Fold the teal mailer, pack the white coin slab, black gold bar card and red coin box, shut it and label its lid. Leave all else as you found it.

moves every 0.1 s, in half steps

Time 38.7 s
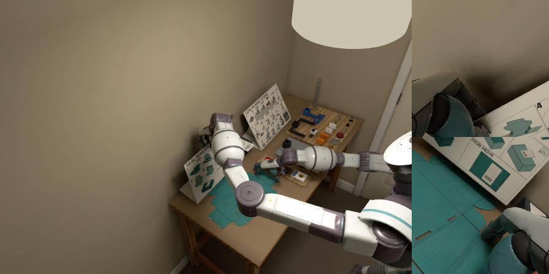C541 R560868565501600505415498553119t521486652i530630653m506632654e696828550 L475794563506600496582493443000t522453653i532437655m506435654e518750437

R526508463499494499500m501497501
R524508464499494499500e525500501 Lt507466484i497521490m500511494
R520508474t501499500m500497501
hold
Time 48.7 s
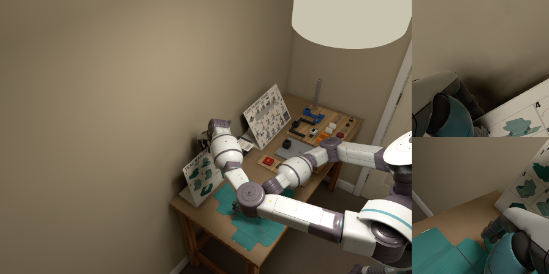C541 R522854489501600495406503533119t522487651i530629654m506630654e641801550 L472804565506600496580493441000t521453652i529437655m507435654e520755440

R543502526503462500500 L478508517
R543500526503462500500 L476510521
R543502526501460501500 L476512519
R540502526503460503500 L482510516
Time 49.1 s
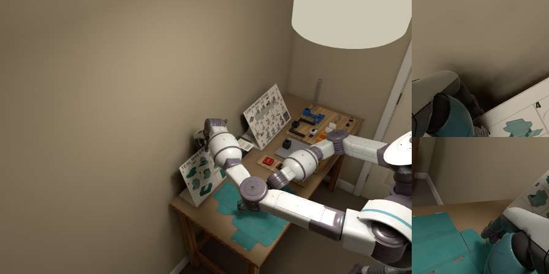C541 R531854495501600499400501504119t522487651i530629654m506630654e651796559 L467806569506600496580492441000t521453652i529437655m507435654e523755447

R540500526503462503500 L488508511
R540502523503462500500 L493506507
R540502526503462500500e542464535
R540500526504462502500e541460533 Le497496497
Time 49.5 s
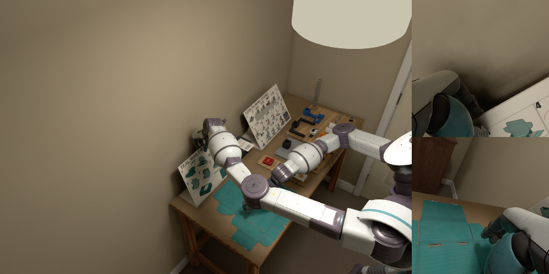C541 R538854499500600502402500481119t522487651i530629654m506630654e660791566 L465806570506600496580492441000t521453652i529437655m507435654e525755450

R541500528503462503500
R540500526501460501500
R540502526503460500500
R540502526503462500500
